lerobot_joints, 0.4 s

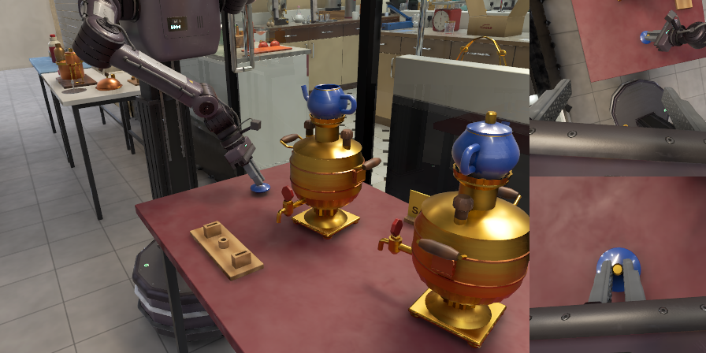R joints 74 27 -120 96 -23 -30 -74, 470 -6 41, 39 32 -86, 63 -77 0, 12. L joints 41 112 -1 141 -70 39 -54, 343 262 462, 33 -28 -90, -42 -90 13, 110. Torso joints 753. Base. Camera 1359 -682 540, -72 57 -40, 63 77 -4
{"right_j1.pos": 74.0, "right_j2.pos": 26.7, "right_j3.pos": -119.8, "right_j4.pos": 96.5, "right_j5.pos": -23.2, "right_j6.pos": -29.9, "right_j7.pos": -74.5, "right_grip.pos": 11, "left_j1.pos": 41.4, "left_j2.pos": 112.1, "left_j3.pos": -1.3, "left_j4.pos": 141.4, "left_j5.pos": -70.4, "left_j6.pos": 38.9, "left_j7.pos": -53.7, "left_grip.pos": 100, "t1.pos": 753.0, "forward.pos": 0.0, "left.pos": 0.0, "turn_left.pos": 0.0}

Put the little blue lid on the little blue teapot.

{"right_j1.pos": 84.8, "right_j2.pos": 33.8, "right_j3.pos": -115.9, "right_j4.pos": 106.3, "right_j5.pos": -34.4, "right_j6.pos": -26.0, "right_j7.pos": -68.1, "right_grip.pos": 0, "left_j1.pos": 41.3, "left_j2.pos": 112.2, "left_j3.pos": -0.9, "left_j4.pos": 141.3, "left_j5.pos": -70.5, "left_j6.pos": 39.2, "left_j7.pos": -53.6, "left_grip.pos": 100, "t1.pos": 751.7, "forward.pos": 0.0, "left.pos": -0.1, "turn_left.pos": 0.0}
